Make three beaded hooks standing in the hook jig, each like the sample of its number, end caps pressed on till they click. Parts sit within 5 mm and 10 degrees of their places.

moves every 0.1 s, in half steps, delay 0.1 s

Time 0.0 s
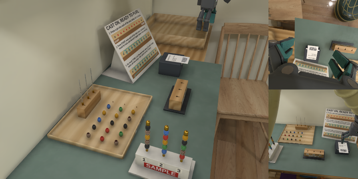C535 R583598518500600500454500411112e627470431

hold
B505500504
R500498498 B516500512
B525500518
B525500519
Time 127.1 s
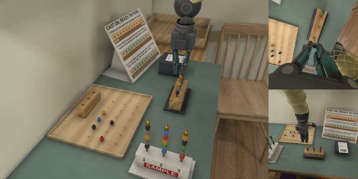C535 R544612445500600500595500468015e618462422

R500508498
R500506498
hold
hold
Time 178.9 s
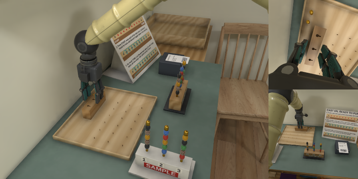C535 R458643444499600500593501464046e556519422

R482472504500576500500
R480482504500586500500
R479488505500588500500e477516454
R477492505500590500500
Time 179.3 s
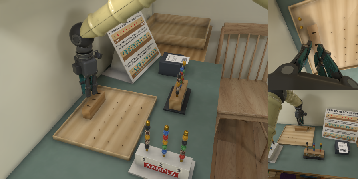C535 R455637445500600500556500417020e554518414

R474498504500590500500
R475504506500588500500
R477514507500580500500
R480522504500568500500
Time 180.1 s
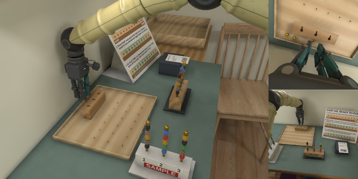C535 R447643447501600500468500405020e546531404

hold
hold
R495522503505498513500
R489542507508498527500
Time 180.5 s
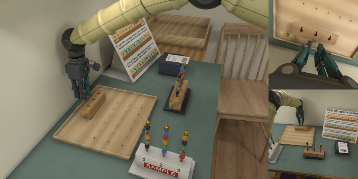C535 R447643447498600501468500405020e546531404

R493542504511500532500
R497530503511500530500
R500514500506500519500
hold
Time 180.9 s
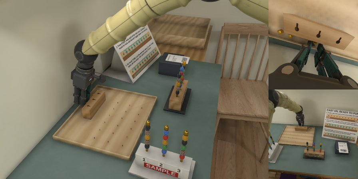C535 R446652448477597508468500405020e548526403

R500500500500500502500
hold
R500500500
hold
R500502500
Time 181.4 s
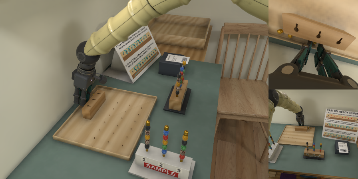C535 R445652448476597508468500405020e548525403

R502506500
R502508500
R500508500
R500510500
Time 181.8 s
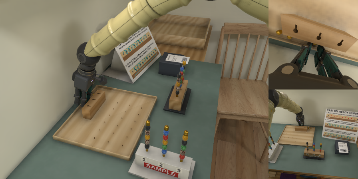C535 R446653448476597508468500405020e548525404

R500510500
R500508500
R500500500
hold
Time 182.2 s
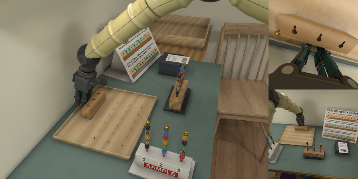C535 R446654448476597508468500405020e548526404

hold
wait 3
R500500498500500500490
R500500498500500500490
R500500498500500500480
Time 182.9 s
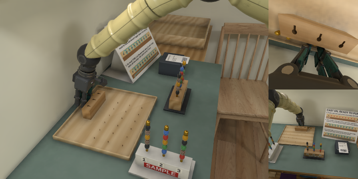C535 R446654448476597508468500405020e548526404

hold
hold
hold
R500478500
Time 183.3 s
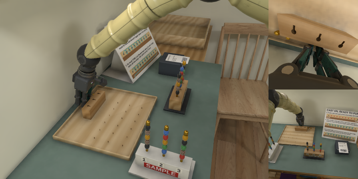C535 R446654448476597508468500405011e548526404

R500452500
R504418501
R516400498500498500500
R540394497500488500500
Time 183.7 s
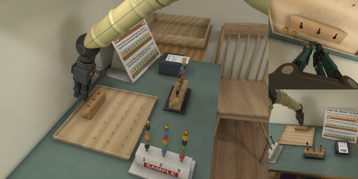C535 R446641448475597508468500405011e550520403

R571406496500476498500
R598426498500462498500
R616448496500448498500
R624464497500440498500
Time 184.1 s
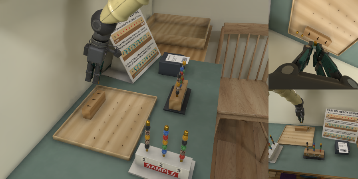C535 R463623447474596503490501401011e565498407

R628470496497434497500
R628472494497430497500e613446600
R628474494498430498500
R630474493500430498500
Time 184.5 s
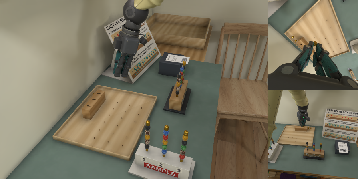C535 R491616447475596491539501408011e589482426

R630472495499430496500
R628472496499432496500
R628474494500434498500
R620476496500444498500
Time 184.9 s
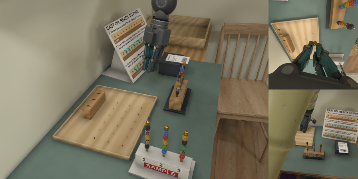C535 R519610445483597480579501439011e615475444

R606478497499454496500
R585488497499468496500
R563500498500480498500
R536510498500490498500
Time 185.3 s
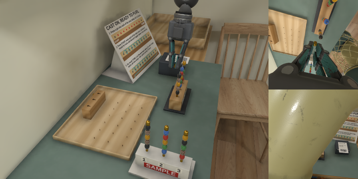C535 R540606445490597476594501465011e637473454

R516516498
R504512499
hold
hold
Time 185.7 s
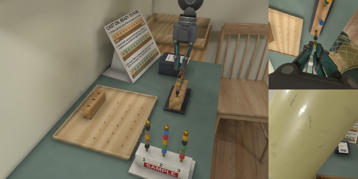C535 R544608445492597475595500468011e640474456

R500500500
R498502502
R498504502
R498506500
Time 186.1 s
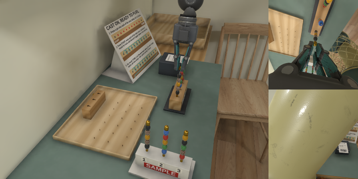C535 R544609445492597475595500468011e640474456

R500508500
R500510500
R500510498
R500508498e490500494
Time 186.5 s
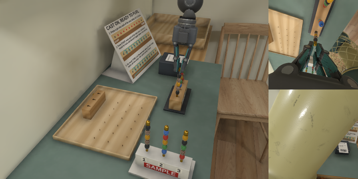C535 R544611445492597475595500468011e639475456

R500500500e500500500
hold
R500500500
hold
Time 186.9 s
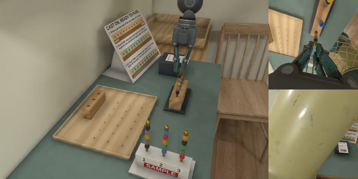C535 R544611445492597475595500468011e638475456

hold
hold
R500494500
R500490500
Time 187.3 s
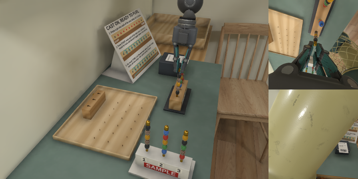C535 R544611445492597475595500468011e638475456

R500490498
hold
hold
hold
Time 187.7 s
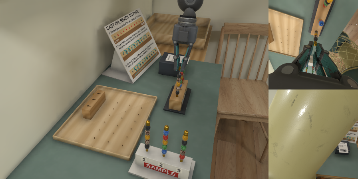C535 R544609445491597475595500468011e639474456

hold
R500502500
R500506500
R500510500
R500510500
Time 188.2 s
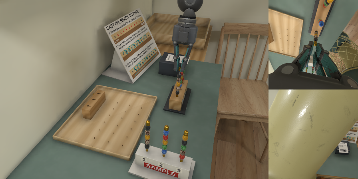C535 R544610445492597475595500468011e639475456

R500510498
R500500498
hold
R500500500
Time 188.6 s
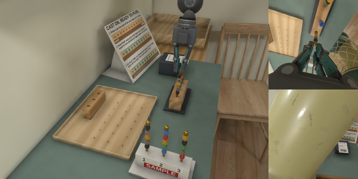C535 R544611445492597476595500468011e638475456

hold
hold
hold
hold
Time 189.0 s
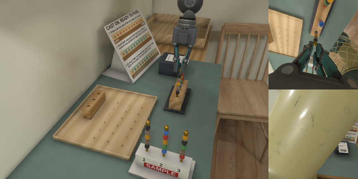C535 R544611445491597475595500468011e638475457

R500494500
R500488500
R500490498
hold
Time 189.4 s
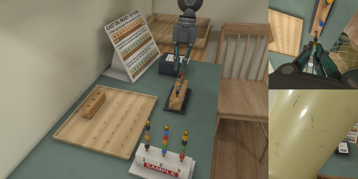C535 R544609445491597475595500468011e639475456

hold
hold
hold
R502500500
R500504500
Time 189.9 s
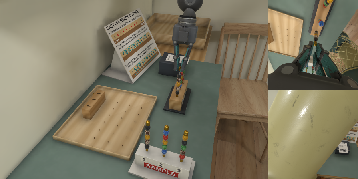C535 R544609445491597475595500468011e639475456

R500506500
R500508498
R500510498
R500508500
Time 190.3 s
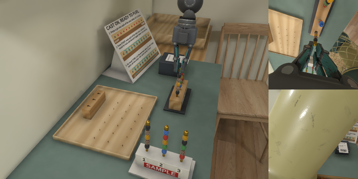C535 R544611445492597475595500468011e639475457

R500504500
hold
hold
R500500498500500500510
R500500498500500500507
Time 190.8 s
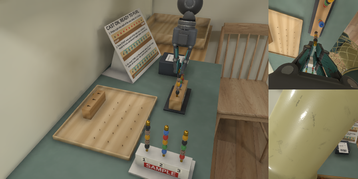C535 R544612445491597475595500468011e638476457

hold
hold
R500498500504500499500
R500494502515500495500
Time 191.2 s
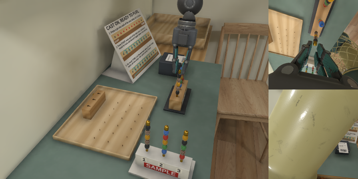C535 R544612445491597475595500468019e638476457

R500490500526500490500
R499488494532500489500
R499490494530500489500
R500494498519500494500
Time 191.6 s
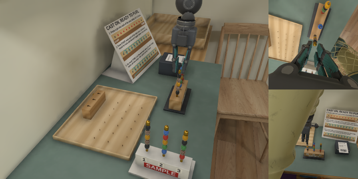C535 R544610445497600492595500468019e629467441

hold
hold
hold
hold
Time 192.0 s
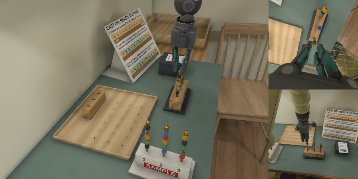C535 R544610445500600500595500468019e625464432

hold
R500500498
hold
hold
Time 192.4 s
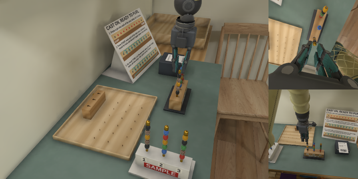C535 R544610445500600500595500468019e624464432

R500500498500500500482
hold
hold
hold
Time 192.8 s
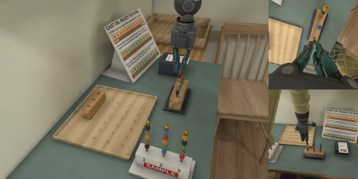C535 R543610445500600500595500468000e624464432

hold
R500500498
R500502498
R500506498
R500510498
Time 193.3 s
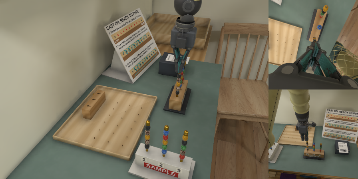C535 R543610445500600500595500468000e624464432

R500512500
R500512500
R500512498
R500514498
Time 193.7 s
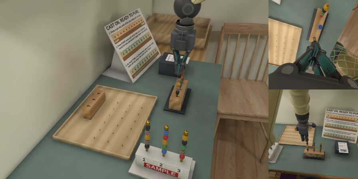C535 R543612445500600500595500468000e623465432

R500518500
R500522502
R502500500
hold
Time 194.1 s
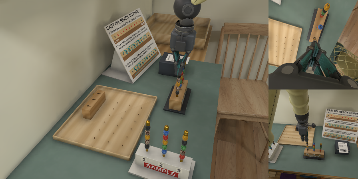C535 R543613445500600501595501468000e621465431

hold
hold
hold
hold
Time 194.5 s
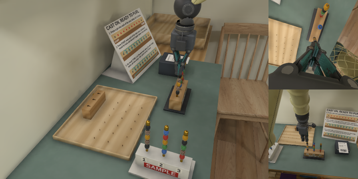C535 R543613445500600500595500468000e622465432

hold
R500482500
R494464501
R475464508500508500500
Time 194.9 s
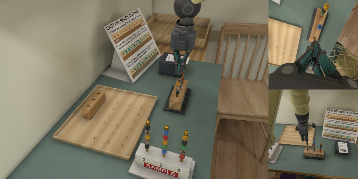C535 R543611445500600500595500468000e623464432

R450480515500518500500
R418506527500532500500
R397528533500548500518
R389540535500558500500
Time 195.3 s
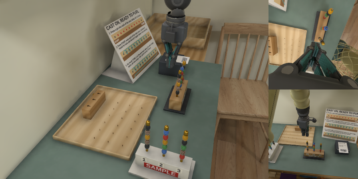C535 R533607448500600500589500455000e618466430

R387546538500564500500
R386548538502568502500
R386550538502570502500
R385550536502572502500
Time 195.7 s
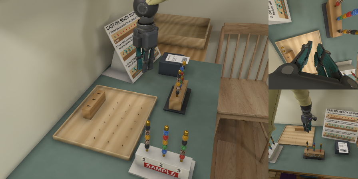C535 R508617457501600500559499419018e592479426

R383550536501570504500
R386550538501568504500
R387550538502566502500
R391548535502558502500
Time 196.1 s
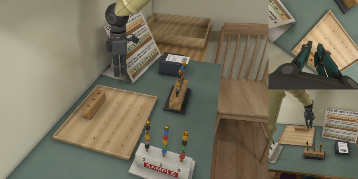C535 R483628465501600499509499400018e570499422

R396544531503550503500
R418540529503536503500
R439538522500522502500
R466530514
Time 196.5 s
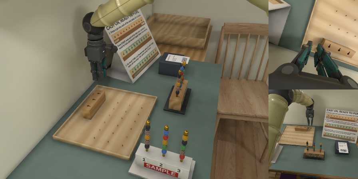C535 R461637472501600500472500404018e554523422

R487524505
R498512500
R500504500
hold
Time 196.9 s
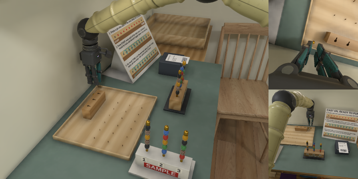C535 R456643473501600500468500405018e551532423

hold
hold
hold
R502498502
hold
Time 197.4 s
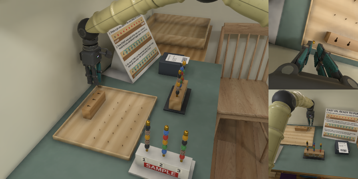C535 R456643473500600500468500405018e552532423

hold
hold
R496522501505500515500
R492542502510500528500
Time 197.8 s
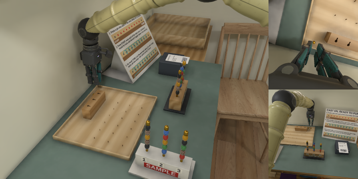C535 R456643474499600500468500405018e552532424

R494540501511500532500
R496526501511500530500
R498512500506502519500
R500502500
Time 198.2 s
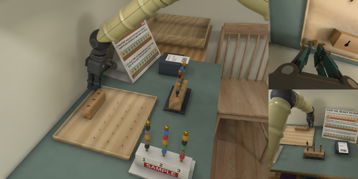C535 R455651474477597508468500405018e554526424

R500500500500500502500
hold
hold
hold
R500502498
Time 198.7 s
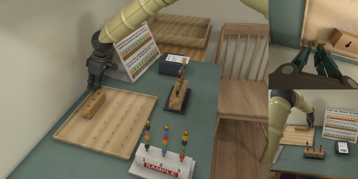C535 R455651474475597508468500405018e555525424

R500504498
R500508498
R500508500
R500510500
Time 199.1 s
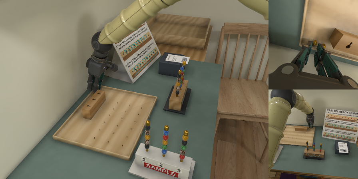C535 R455653474476597508468500405018e555525424

R500510500
R500510500
R500500500
hold
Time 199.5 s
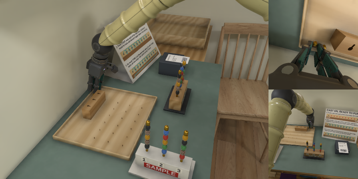C535 R455654474475597508468500405018e554526425

hold
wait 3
R500500500500500500482
hold
hold
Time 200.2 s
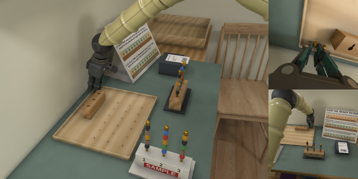C535 R455654474475597508468500405012e554526425

hold
hold
hold
R502478498
R505454497500498500500
